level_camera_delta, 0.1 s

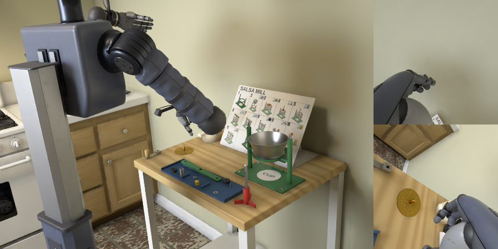R -37 558 1523, 34 94 7, -24 1 97, 26, tips 15 19 124, 15 76 126, 6 44 74, -10 40 66, -22 39 59. L -166 82 1612, 98 19 0, 3 -16 -99, 96, tips 15 12 123, 21 -106 124, 4 -106 125, -13 -107 122, -28 -104 102. Base. Camera 693, -3 33 94, 100 8 0

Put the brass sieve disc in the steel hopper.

R476520537501482500499t500500500i500500500m500500500r500500499l500500500 L500500500t500500500 B500500500
